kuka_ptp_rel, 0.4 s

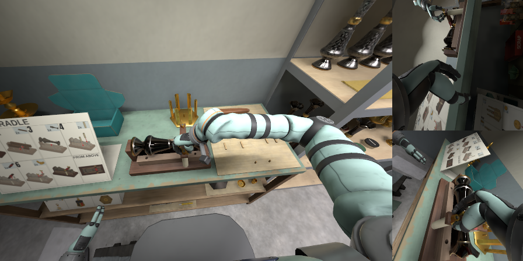R joints 67 43 -62 124 80 -77 52, 377 6 956, 0 0 -100, 45 89 0, 16, tips 2 24 103, 18 49 104, 5 57 106. L joints 13 72 -100 103 -59 -108 146, 245 369 759, 84 22 -50, -52 59 -61, 44, tips 13 -10 104, 17 -67 105, 3 -67 105. Torso joints 262. Base. Head -6 44. Camera 128 -9 1384, 63 -8 -77, -11 -99 1

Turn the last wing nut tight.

R: PTP_REL {A1 2.41, A2 -3.48, A3 -3.48, A4 3.02, A5 -6.61, A6 -14.38, A7 31.27}
R: GRIP(4.5)
R: SET_thumb({thumb_x 0.2, thumb_y -4.8, thumb_z 1.1})
R: SET_index({index_x 0.0, index_y 1.6, index_z 0.1})
R: SET_middle({middle_x 0.3, middle_y 1.0, middle_z 0.1})
L: PTP_REL {A1 0.03, A2 0.03, A3 -0.01, A4 0.08, A5 0.00, A6 0.02, A7 -0.07}
